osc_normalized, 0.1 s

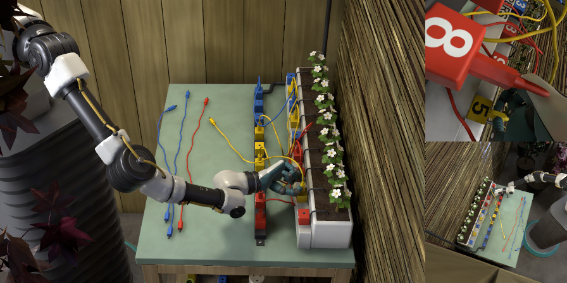R 383 -690 112, 33 -92 -19, 94 31 11, 0, tips 12 35 107, 18 56 110, 6 45 63, -10 43 56, -22 42 51. Base. Camera -593 -1267 1242, 55 52 -65, 66 -75 -4

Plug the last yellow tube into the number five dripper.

[0.000, 0.000, 0.000, 0.000, 0.000, 0.000, 1.00, 0.000, 0.000, 0.000, 0.001, -0.002, -0.007, 0.000, 0.000, 0.000, 0.000, 0.000, 0.000, 0.000, 0.000, 0.000, 0.000, 0.000, 0.000]
